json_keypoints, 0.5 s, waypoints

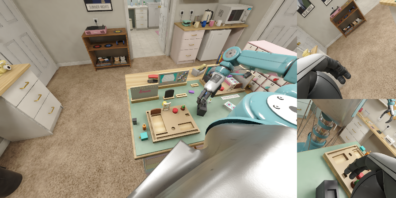R 206 -543 110, -5 1 -100, 16 99 0, 84, tips 15 -3 124, 24 97 125, 7 96 125. L 418 299 196, 0 -1 -100, -94 35 -1, 60, tips 15 -9 125, 24 -84 125, 7 -84 125. Base. Head -42 47. Camera 124 -53 532, 51 -46 -73, -67 -74 0
{"right": {"points": [212.8, -543.8, 230.2, 198.2, -594.5, 110.5, 214.4, -491.5, 110.3], "thumb": [14.7, -2.9, 124.0], "index": [23.9, 96.5, 125.2], "middle": [6.5, 96.0, 125.2]}, "left": {"points": [417.4, 300.4, 316.0, 380.5, 313.2, 195.8, 455.2, 285.5, 196.3], "thumb": [15.1, -9.4, 124.6], "index": [24.2, -84.2, 125.5], "middle": [6.8, -83.8, 125.0]}, "base": [0.0, 0.0, 0.000], "head": [-0.735, 0.822]}

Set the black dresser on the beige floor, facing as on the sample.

{"right": {"points": [207.2, -543.3, 218.9, 229.8, -590.2, 98.7, 183.2, -496.3, 99.0], "thumb": [14.8, -2.7, 124.0], "index": [23.8, 96.1, 125.1], "middle": [6.5, 95.4, 125.2]}, "left": {"points": [417.4, 300.4, 316.0, 380.6, 313.2, 195.7, 455.1, 285.5, 196.3], "thumb": [15.1, -10.0, 124.5], "index": [24.2, -83.5, 125.5], "middle": [6.8, -83.1, 125.0]}, "base": [-0.1, -0.2, 0.000]}
